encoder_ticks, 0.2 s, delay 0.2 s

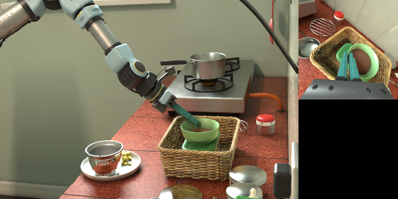R joints 47 55 -35 99 134 26 46, 392 -821 117, 25 -69 -68, -81 -53 23, 5. Torso joints 732. Camera -880 -1079 627, 91 28 -32, 28 -96 -7
2585,2676,1645,3178,3578,2349,2568,5,732

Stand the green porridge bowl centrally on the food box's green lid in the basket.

2586,2676,1646,3176,3576,2347,2569,28,732
